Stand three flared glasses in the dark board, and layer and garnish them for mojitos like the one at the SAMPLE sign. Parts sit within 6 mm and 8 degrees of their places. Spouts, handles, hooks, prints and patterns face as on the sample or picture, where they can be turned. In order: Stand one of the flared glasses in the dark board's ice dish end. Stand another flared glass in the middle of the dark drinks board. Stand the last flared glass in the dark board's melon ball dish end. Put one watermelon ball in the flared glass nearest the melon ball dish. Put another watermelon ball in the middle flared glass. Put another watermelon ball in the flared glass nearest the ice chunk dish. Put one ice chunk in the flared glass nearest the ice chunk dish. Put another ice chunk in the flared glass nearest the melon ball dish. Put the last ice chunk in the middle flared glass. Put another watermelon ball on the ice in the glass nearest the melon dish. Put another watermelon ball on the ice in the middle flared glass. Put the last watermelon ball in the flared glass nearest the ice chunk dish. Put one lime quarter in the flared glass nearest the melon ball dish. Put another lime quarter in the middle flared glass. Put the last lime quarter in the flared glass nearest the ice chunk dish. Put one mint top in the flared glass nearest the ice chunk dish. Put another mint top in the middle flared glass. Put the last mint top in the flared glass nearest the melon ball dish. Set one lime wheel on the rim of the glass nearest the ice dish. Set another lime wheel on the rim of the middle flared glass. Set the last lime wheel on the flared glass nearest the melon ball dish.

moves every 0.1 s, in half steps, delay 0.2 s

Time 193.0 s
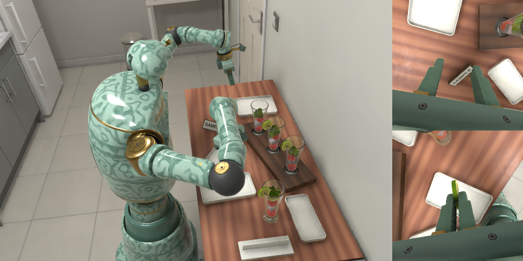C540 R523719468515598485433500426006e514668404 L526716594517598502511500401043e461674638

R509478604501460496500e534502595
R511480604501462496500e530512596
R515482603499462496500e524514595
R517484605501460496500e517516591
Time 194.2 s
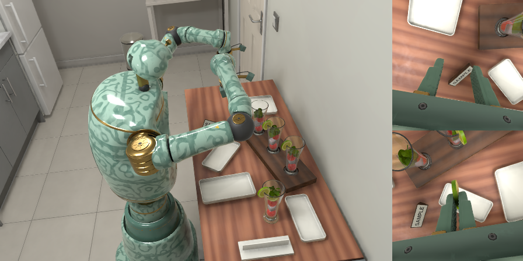C540 R532709532527596502511499401006e525675462 L526716594517598502511500401043e461674638

R543522591503476495500e468542580
R536532564503484495500
R526534538503492495500
R515522515502496498500
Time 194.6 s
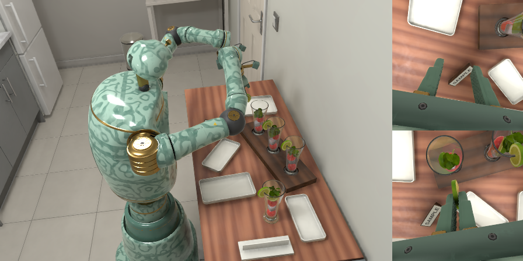C540 R540712553527596510533500406006e519684481 L526716594517598502511500401043e461674638

hold
hold
hold
hold
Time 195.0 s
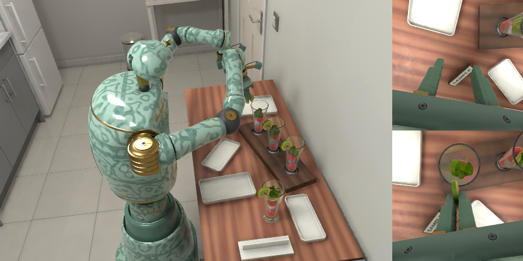C540 R544717558528595511537500407006e517688485 L526716594517598502511500401043e461674638

R500500498
R500500498
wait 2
R506514491
R513528485
R514532489
R507526496
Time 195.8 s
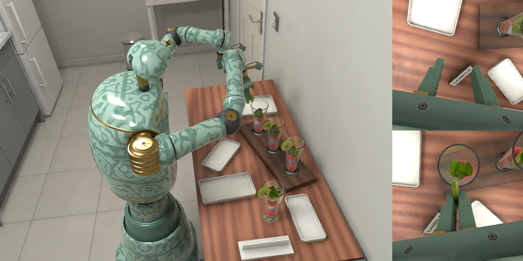C540 R544718557529595511537500407006e517689484 L525716594517598502511500401043e461674638

R502524502
R502524502502500500500
R504524501
R504522499
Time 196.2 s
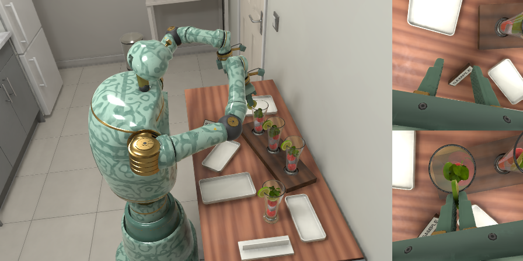C540 R546724556528595511537500407006e518693483 L526716594517598502511500401043e461674638

R502514500
R502508500
hold
hold
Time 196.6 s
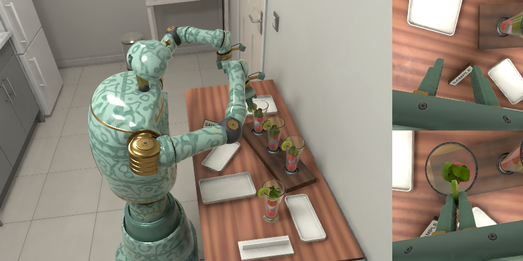C540 R547728556529595512537501407006e518696482 L525716594517598502511500401043e461674638

R502506500500500500511
hold
R500502500
hold
hold
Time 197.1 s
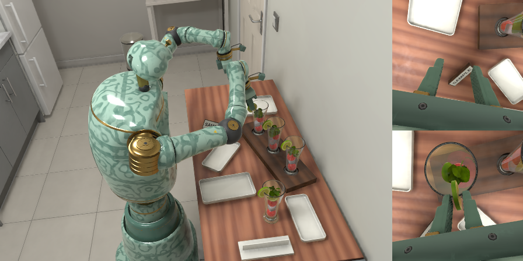C540 R547729556529595512537501407017e518697482 L526716594517598502511500401043e461674638

hold
R500476500500500500540 L500498500500500500527
R500452498498500500540
R498436490498500500538
R497436474 L498500498
R497446444
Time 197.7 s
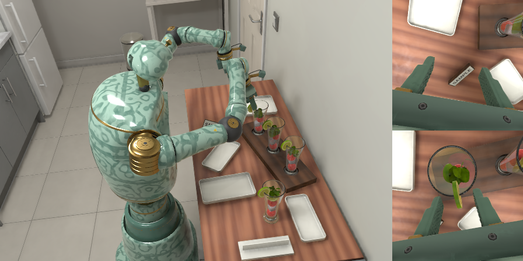C540 R547724556529595512537500407057e518693483 L526716594517598502511500401070e461674638

R496460413498500502500
R494474393499500504500
R493482387497500505500
R493488387497502505500
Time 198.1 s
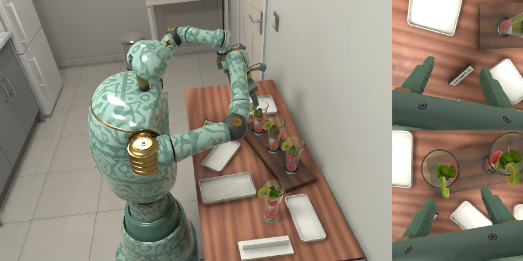C540 R547713546528595512537500407070e523687473 L526716594517598502511500401070e461674638

R493492387497502505500
R493496385497500507500e505496395
R493496385497500507500e497500398
R493498387497500505500
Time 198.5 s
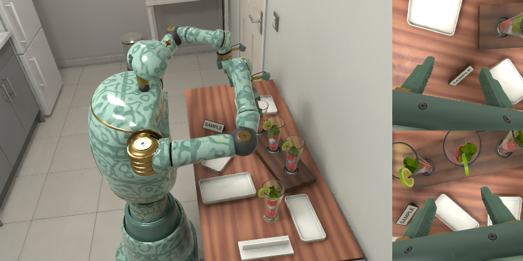C540 R546709523526596511537500407070e528684451 L526716594517598502511500401070e461674638

R493500387497500505500
R493502387497500505500
R493502387497500505500
R493502387497500505500
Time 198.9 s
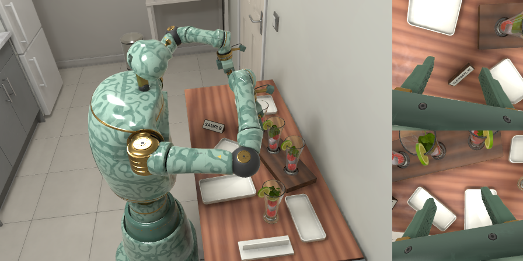C540 R545709499523597510537501407070e526685428 L526716594517599502511500401070e461674638

R495504387497500507500
R495506387
R495506389497500505500
R493508389495500505500
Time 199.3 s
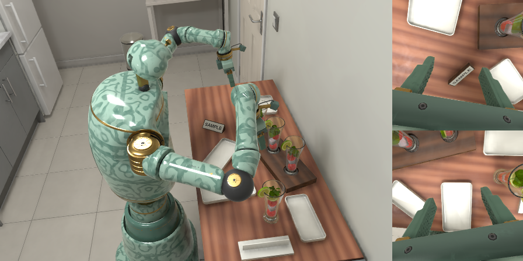C540 R544709476520597509537501407070e519686407 L526716594517598502511500401070e461674638

R493512389
R494514391499500504500
R497518396
R498522423498502502500
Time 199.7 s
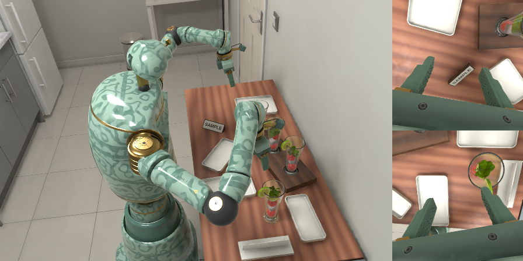C540 R543711453518598507538500407070e506688390 L526716594517598502511500401070e461674638

R500524449
R499516476498500500500
hold
hold
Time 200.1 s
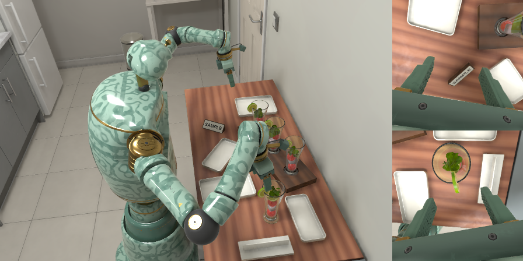C540 R542715436516598507537501407070e494692380 L526716594517598502511500401070e461674638

hold
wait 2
R498500502
hold
hold
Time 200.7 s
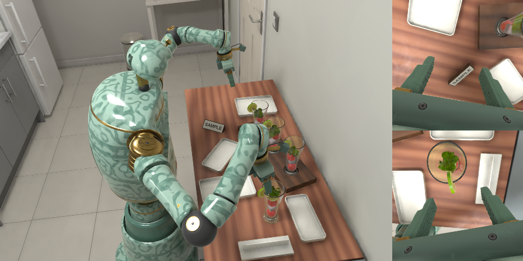C540 R542716435516598507537500407070e493692380 L526716594517598502511500401070e461674638

hold
hold
hold
hold
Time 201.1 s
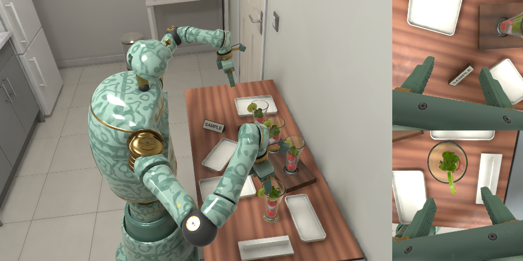C540 R542716435516598507537500407070e494692380 L526716594517598502511500401070e461674638

hold
hold
hold
hold
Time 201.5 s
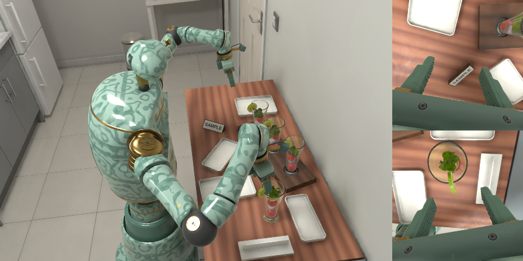C540 R542716435516598507537500407070e494692380 L526716594517598502511500401070e461674638

done
